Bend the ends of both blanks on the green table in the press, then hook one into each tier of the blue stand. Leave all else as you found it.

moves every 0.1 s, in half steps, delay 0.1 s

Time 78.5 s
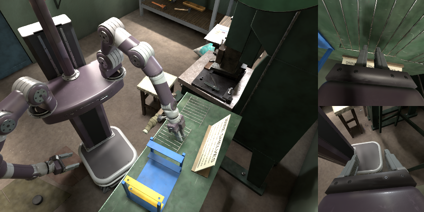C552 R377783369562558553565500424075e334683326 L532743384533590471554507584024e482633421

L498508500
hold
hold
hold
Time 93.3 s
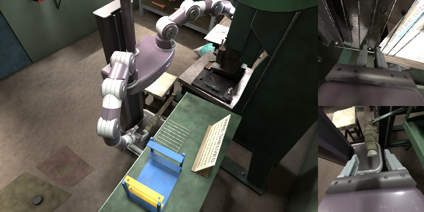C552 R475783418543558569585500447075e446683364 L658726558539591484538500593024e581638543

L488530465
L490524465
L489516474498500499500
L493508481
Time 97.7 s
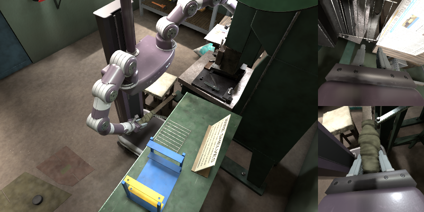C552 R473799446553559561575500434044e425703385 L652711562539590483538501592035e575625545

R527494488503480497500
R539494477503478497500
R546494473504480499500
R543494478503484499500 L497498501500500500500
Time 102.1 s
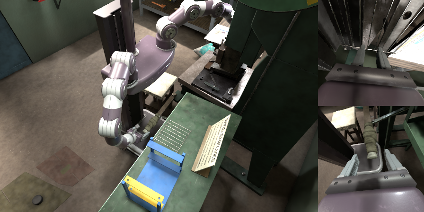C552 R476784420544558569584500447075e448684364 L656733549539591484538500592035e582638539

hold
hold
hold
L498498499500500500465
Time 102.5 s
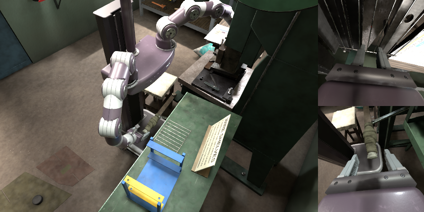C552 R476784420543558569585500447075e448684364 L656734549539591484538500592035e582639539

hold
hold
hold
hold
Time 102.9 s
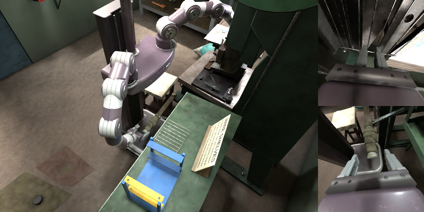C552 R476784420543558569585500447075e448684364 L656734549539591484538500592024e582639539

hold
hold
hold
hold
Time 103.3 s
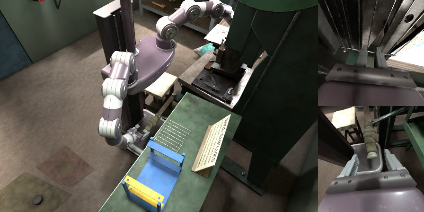C552 R476784420543558569585500447075e448684364 L656734549539591484538500592024e582639539

L497482501
L497468503
L497460510
L502462521
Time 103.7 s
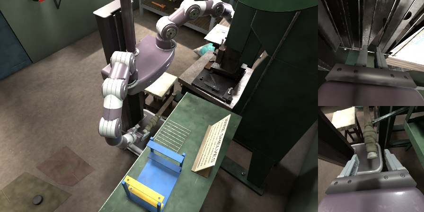C552 R476784420543558569585500447075e448684364 L656730549539591484538500592024e581635539

L508468542499498497500
L516472564497498495500
L515476578495498488500
L512474588495496484500
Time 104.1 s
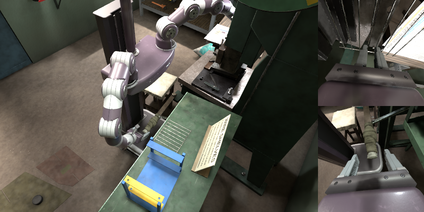C552 R476784420543558569585500447075e448684364 L658723559541590483537500593024e580637546

L498474592495496484500
L479476588496498486500
L446484573499502491500
L415490557501506498500
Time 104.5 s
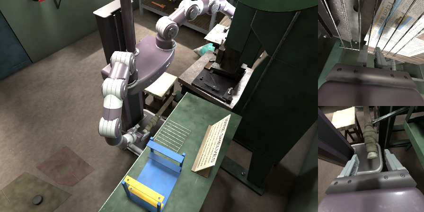C552 R476784420543558569585500447075e448684364 L656719578551584480536500593024e574639556

L398494545501506503500
L394496542501506504500
L394498542501508504500
L394498536502510507500
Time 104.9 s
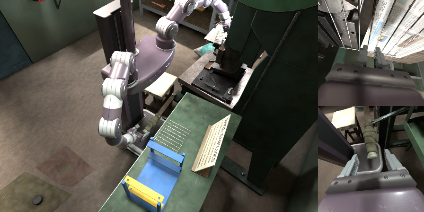C552 R476784420543558569585500447075e448684364 L636718588550584479540500592024e563631562

L396498509502510507500
L398498478504512508500
Re501500498 L406498445503512509500e465438478
L415498423503512509500
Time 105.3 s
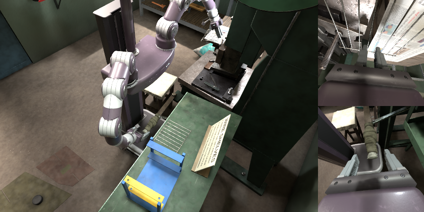C552 R476784420543558569585500447075e448684364 L614718589545586477547499588024e553620562

L422500415503514509500
L423502413503514509500
L421502412503514509500
L425500418502512507500
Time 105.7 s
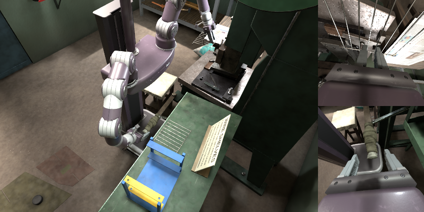C552 R476784420543558569585500447075e448684364 L598718572538589477554499584024e547610553

L452500447500508506500
L482500478
hold
hold
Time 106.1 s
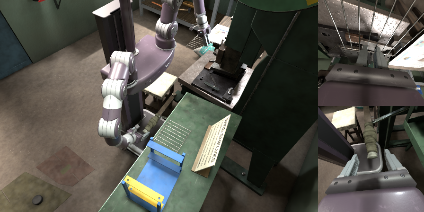C552 R476784420544558569585500447075e448684364 L590718563535591476558500582024e544607549

hold
hold
L499498497
hold
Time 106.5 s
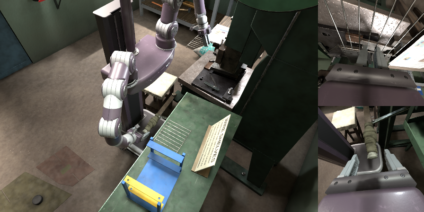C552 R476784420544558569585500447075e448684364 L590718563534591475558500582024e545607549

hold
hold
hold
hold
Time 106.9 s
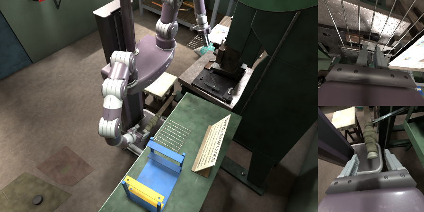C552 R476784420544558569585500447075e448684364 L590718562534591475558500582024e545607549

hold
hold
hold
hold
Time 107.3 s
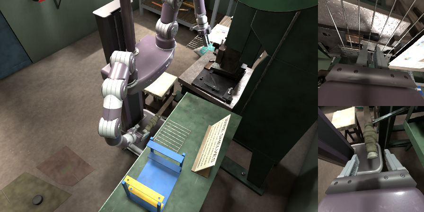C552 R476784420544558569585500447075e448684364 L590718562534591475558500582024e545607549

hold
hold
hold
hold
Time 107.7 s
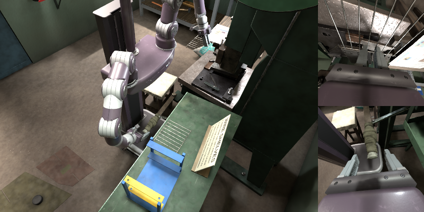C552 R476784420544558569585500447075e448684364 L590718562534591475558500582024e545607549

hold
hold
hold
hold
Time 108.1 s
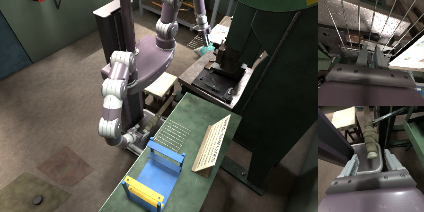C552 R476784420544558569585500447075e448684364 L590718562534591475558500582024e545607549

hold
hold
hold
hold
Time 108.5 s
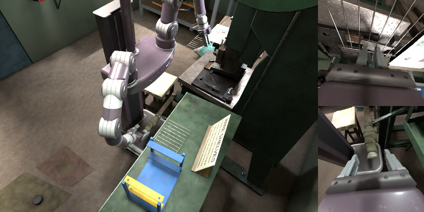C552 R476784420544558569585500447075e448684364 L590718562534591475558500582024e545607549

hold
hold
hold
hold
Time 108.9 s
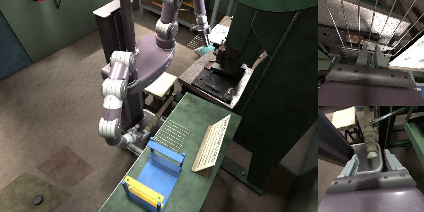C552 R476784420544558569585500447075e448684364 L590718562534591475558500582024e545607549

hold
hold
hold
hold
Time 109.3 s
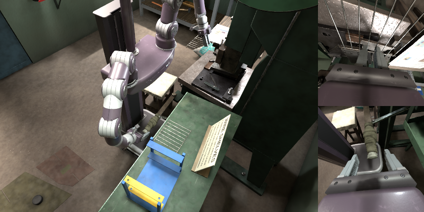C552 R476784420544558569585500447075e448684364 L590718562534591475558500582024e545607549

hold
hold
hold
hold
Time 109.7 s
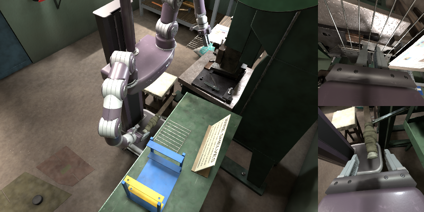C552 R476784420544558569585500447075e448684364 L590718562534591475558500582024e545607549

hold
hold
hold
hold
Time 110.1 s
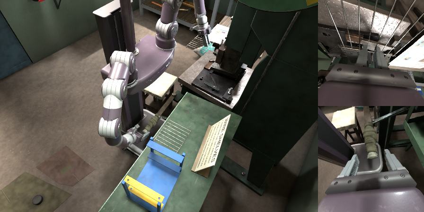C552 R476784420544558569585500447075e448684364 L590718562534591475558500582024e545607549

hold
hold
hold
hold
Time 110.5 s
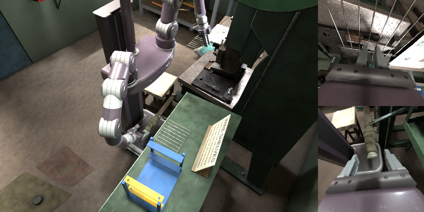C552 R476784420544558569585500447075e448684364 L590718562534591475558500582024e545607549

hold
hold
hold
hold
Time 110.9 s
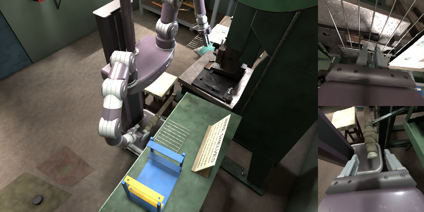C552 R476784420544558569585500447075e448684364 L590718562534591475558500582024e545607549

hold
hold
hold
hold
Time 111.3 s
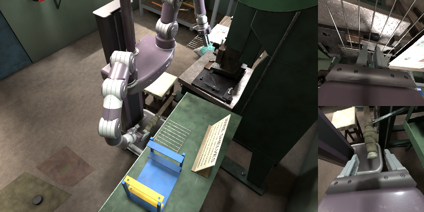C552 R476784420544558569585500447075e448684364 L590718562534591475558500582024e545607549

hold
hold
hold
hold
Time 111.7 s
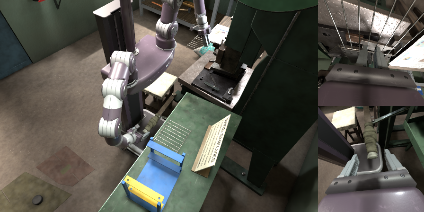C552 R476784420544558569585500447075e448684364 L590718562534591475558500582024e545607549

hold
hold
hold
hold
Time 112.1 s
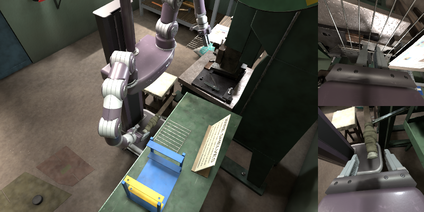C552 R476784420544558569585500447075e448684364 L590718562534591475558500582024e545607549

hold
hold
hold
hold
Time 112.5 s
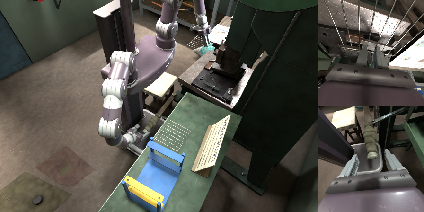C552 R476784420544558569585500447075e448684364 L590718562534591475558500582024e545607549

hold
hold
hold
hold
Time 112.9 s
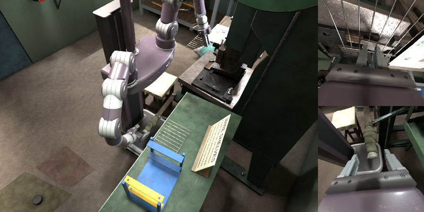C552 R476784420544558569585500447075e448684364 L590718562534591475558500582024e545607549

hold
hold
hold
hold
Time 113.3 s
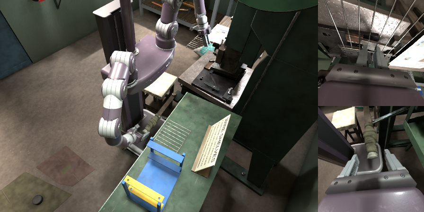C552 R476784420544558569585500447075e448684364 L590718562534591475558500582024e545607549

hold
hold
hold
hold
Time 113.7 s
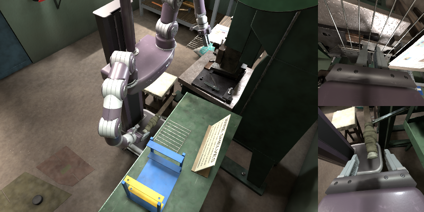C552 R476784420544558569585500447075e448684364 L590718562534591475558500582024e545607549

hold
hold
hold
hold
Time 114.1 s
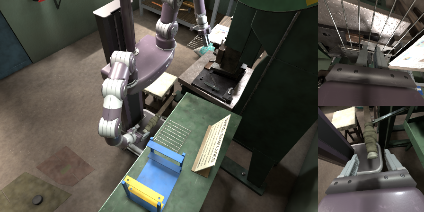C552 R476784420544558569585500447075e448684364 L590718562534591475558500582024e545607549

hold
hold
hold
B500499499
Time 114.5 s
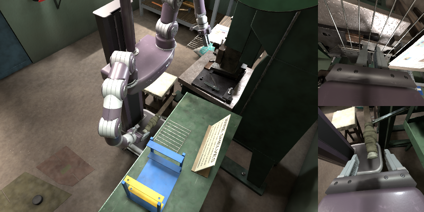C552 R476784420544558569585500447075e448684364 L590718562534591475558500582024e545607549

B499493497
B498484494
B496474489
B494465485
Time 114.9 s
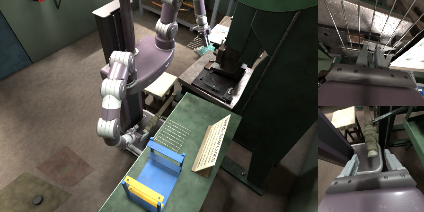C552 R474784418544558569584500446075e445684362 L589719560534591475559501581024e543607546

B493456482
B492449479
B491443476
B489438474
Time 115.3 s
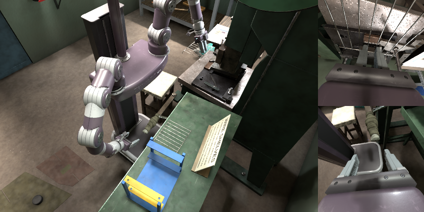C552 R455784403548558566581500441075e419684347 L578718537532591473563500577024e530607524

L498498500 B489434472
B488432471
B488431471
B488431471
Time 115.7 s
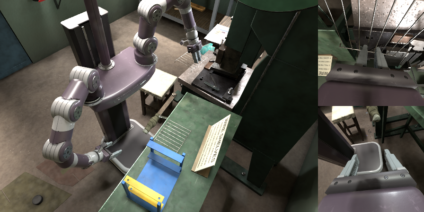C552 R428784384554558562575500434075e387684332 L562718508530591470570500572024e513607499

B489432471
B489435473
B490440475
B491446477
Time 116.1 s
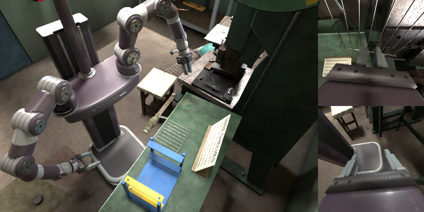C552 R399784368559558557570500428075e355684319 L543718480528591468575500566024e494607476

B492453480
B494460484
B496467489
B497477492
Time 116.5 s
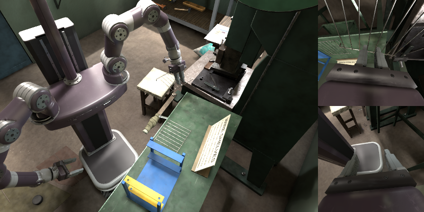C552 R381783359561558554566501425075e333684314 L532719463525591466579501561024e480606462

B498487494
hold
hold
hold
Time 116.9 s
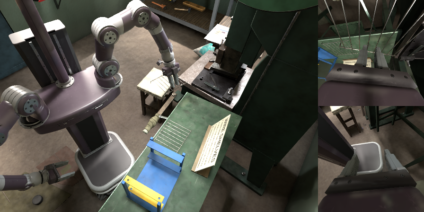C552 R374783356562558553565500424075e329684313 L526718458525591466580500560024e477606459

hold
hold
hold
hold
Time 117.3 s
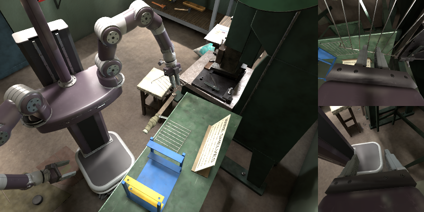C552 R375783357562558553565500424075e329684313 L526718458525591466580500560024e477606459

hold
hold
hold
hold
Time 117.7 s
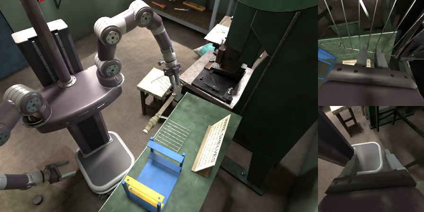C552 R375783357562558553565500424075e329684313 L527718458525591466580500560024e477606459

hold
hold
hold
L496500500
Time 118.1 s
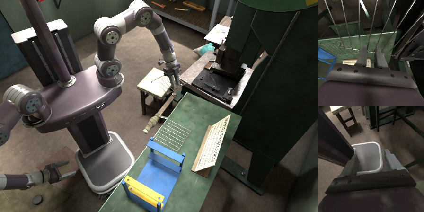C552 R375783357562558553565500424075e329684313 L526718458525591466580500560024e477606459

hold
hold
hold
hold
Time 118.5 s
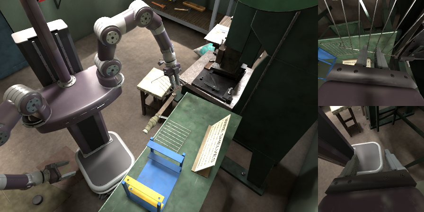C552 R375783357562558553565500424075e329684313 L526718458525591466580500560024e477606459

hold
hold
hold
hold
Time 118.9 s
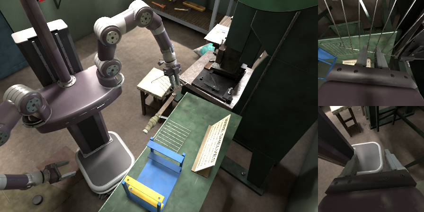C552 R375783357562558553565500424075e329684313 L526718458525591466580500560024e477606459

hold
hold
hold
hold
